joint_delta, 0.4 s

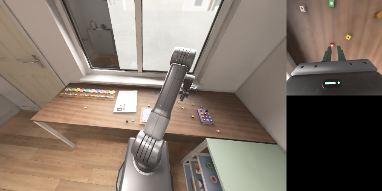R joints 24 58 68 0 54 66, 583 -299 66, 0 0 -100, -100 0 0, 19. Torso joints 434. Base. Camera -86 6 739, 71 7 -70, 10 -100 0

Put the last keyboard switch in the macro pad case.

R543602272499623458500 B500500500
